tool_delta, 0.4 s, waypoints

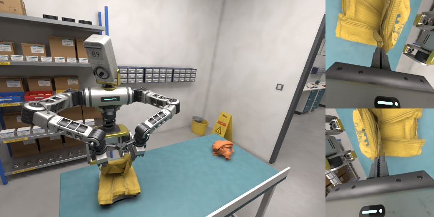R -259 575 677, 0 94 33, 43 30 -86, 4. L -121 575 744, -25 95 21, -43 -30 85, 2. Base. Camera 1555, 3 34 94, 100 -8 0

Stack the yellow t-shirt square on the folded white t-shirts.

R491581549511500501496 L494418548489499498498
